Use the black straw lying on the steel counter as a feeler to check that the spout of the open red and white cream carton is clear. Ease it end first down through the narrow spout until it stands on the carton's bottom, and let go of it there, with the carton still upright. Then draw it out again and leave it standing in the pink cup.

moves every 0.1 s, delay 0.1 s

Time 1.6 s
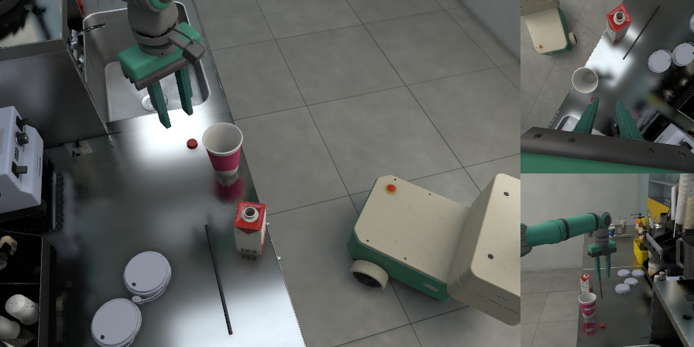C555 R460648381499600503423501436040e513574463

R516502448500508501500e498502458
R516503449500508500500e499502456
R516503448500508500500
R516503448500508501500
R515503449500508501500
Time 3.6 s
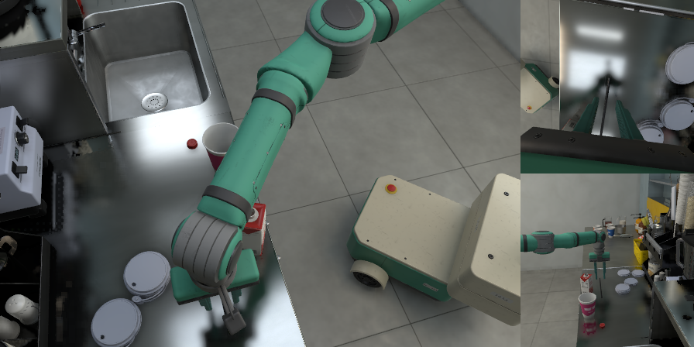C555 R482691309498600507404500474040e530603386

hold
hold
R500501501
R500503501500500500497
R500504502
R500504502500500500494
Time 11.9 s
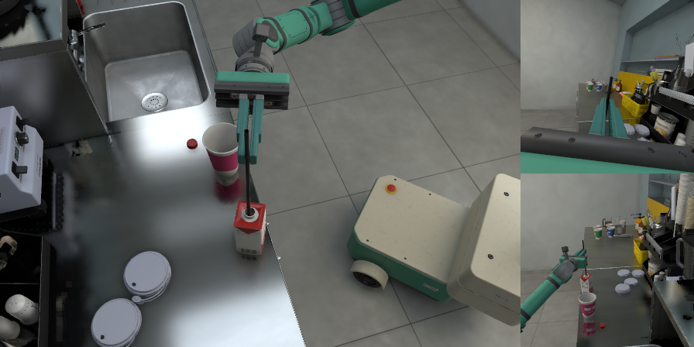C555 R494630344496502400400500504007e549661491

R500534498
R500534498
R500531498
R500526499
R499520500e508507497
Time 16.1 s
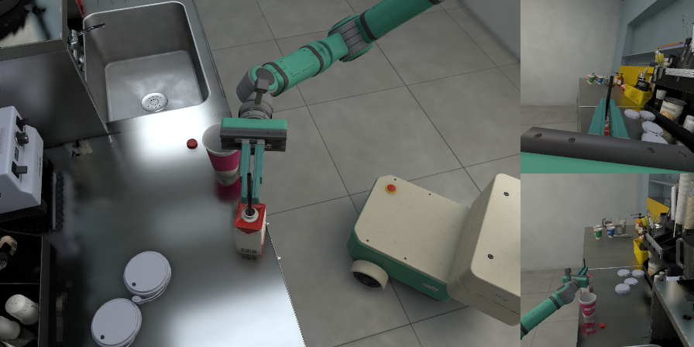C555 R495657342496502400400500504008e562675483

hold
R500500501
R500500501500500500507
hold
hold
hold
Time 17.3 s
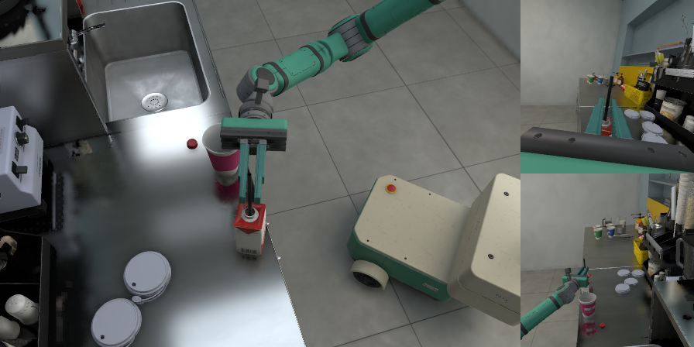C555 R495656342496502400400500504015e562675483

R501500499
hold
hold
R500500500
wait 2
R500500500500500500506
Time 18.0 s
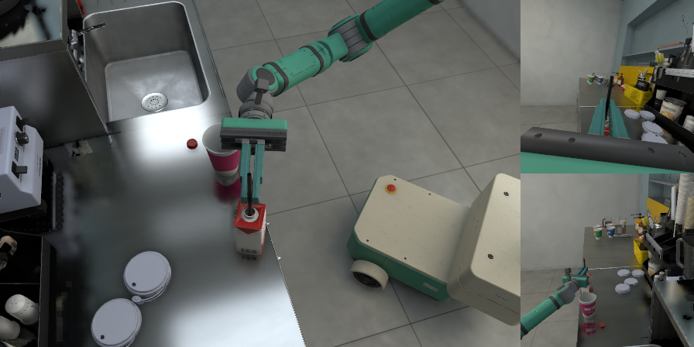C555 R495657342496502400400500504008e562675483

hold
hold
hold
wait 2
R500500500500500500494
hold
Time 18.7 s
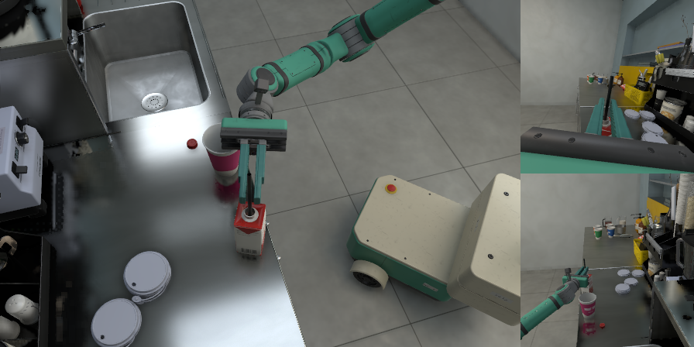C555 R495657342496502400400500504012e562675483

hold
hold
hold
hold
hold
R501492499
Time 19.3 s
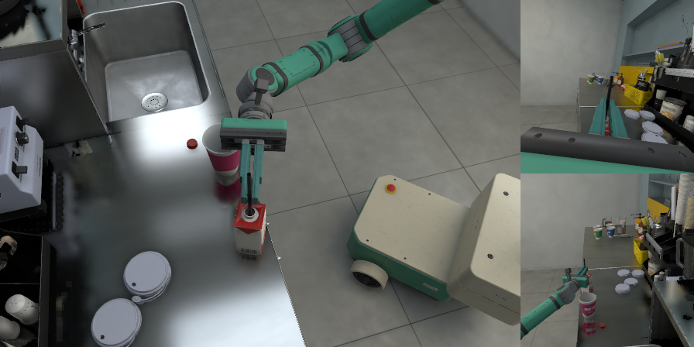C555 R495657342496502400400500504007e562675483

R500483498
R500475498
R500470500e484483509
R500467502e483481511
R501466503
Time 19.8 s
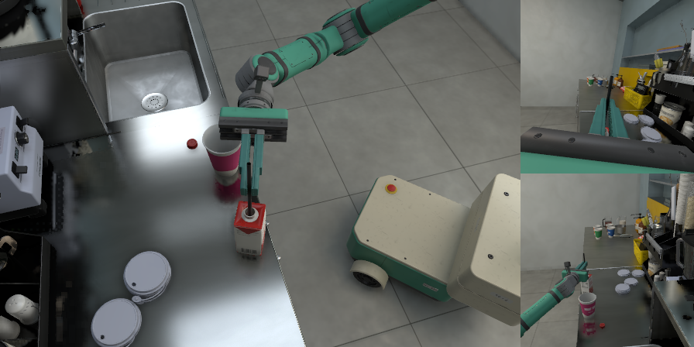C555 R495647342496502400400500504007e556670486

R502466502
R501467502
R499467504
R499467505e485479509
R498467504e484477509
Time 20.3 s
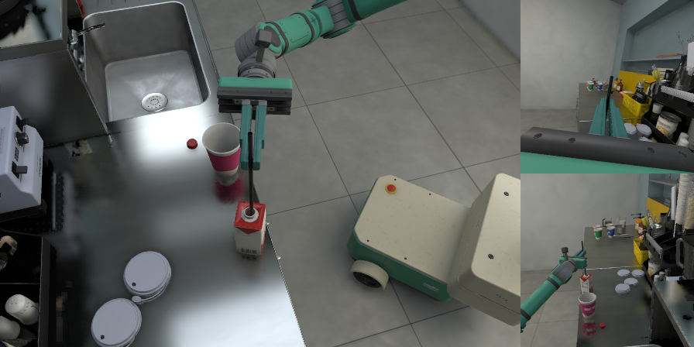C555 R495629343496503400400500504007e548660490

R497469506500500500500
R491479519503500500500
R484491534507500500500
R479499543508500500500
R479504544508500499500
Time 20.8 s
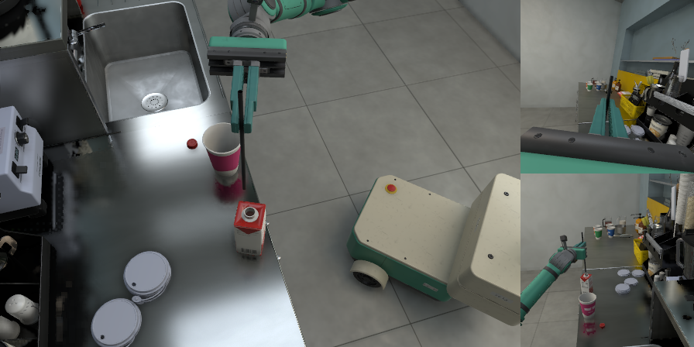C555 R491616352495508400400500505007e542648498

R479506544509500499500e504481523
R479508543509500500500e503481522
R482513537507499500500e505488516
R487518528506499499500e506496510
R492518516e505502505
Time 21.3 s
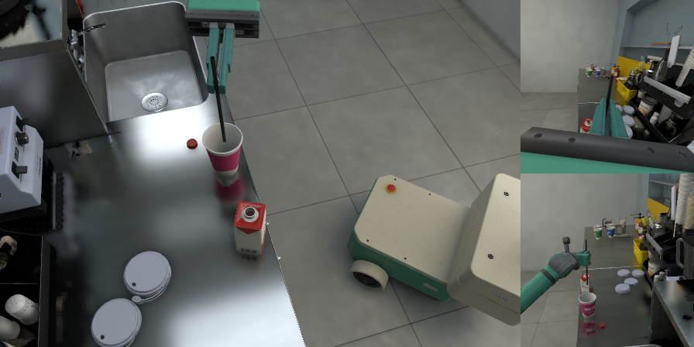C555 R480620375496522403400500504007e545640509

R496515506
R499509501
hold
R500500500
hold
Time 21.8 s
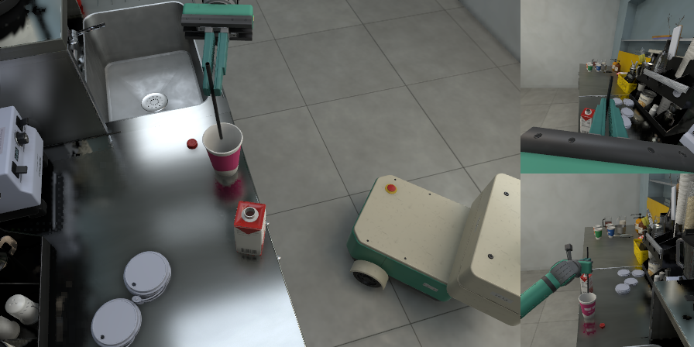C555 R478626379496525403400500504007e547642510

R500501500
R500509500
R500518500
R500527500
R499533500
R499537500e512518496
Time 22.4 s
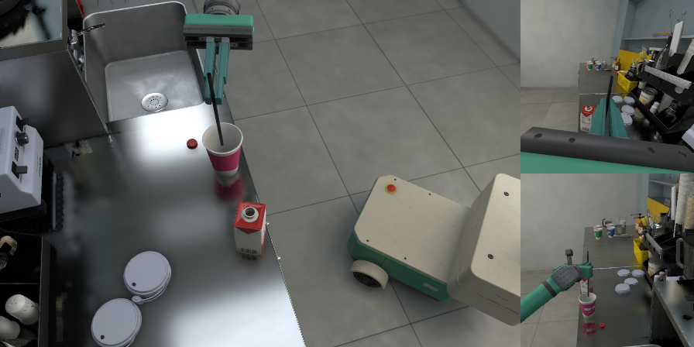C555 R478633379496525403400500504007e549646509

R500537500
R500536500
R501533500501500500500
R500523500
R500514500
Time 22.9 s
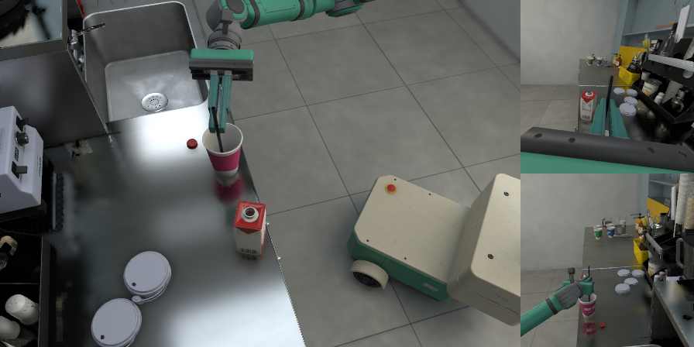C555 R478653379496525403400500504007e556657505

R500508500
R500504500
R500502500
hold
hold
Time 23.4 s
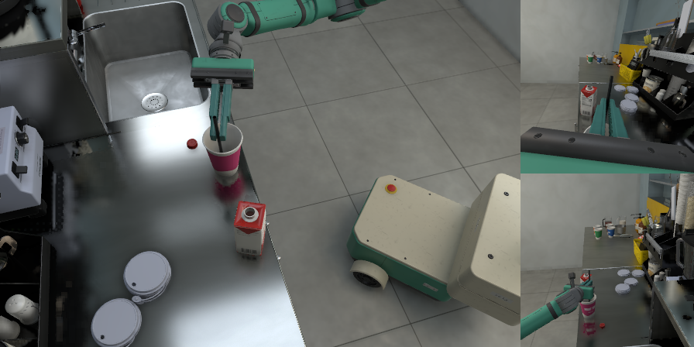C555 R478657379496526403400500504007e557659504

R500500500500500500535
hold
hold
hold
R500497504
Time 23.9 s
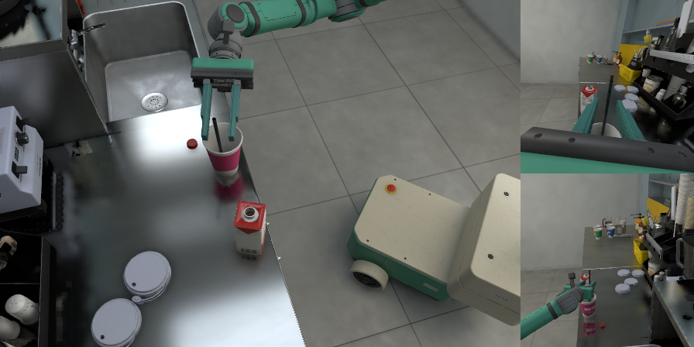C555 R478657379496526403400500504042e557659504

R500493512
R500487520
R501483527e506491517
R501482529
R501484527
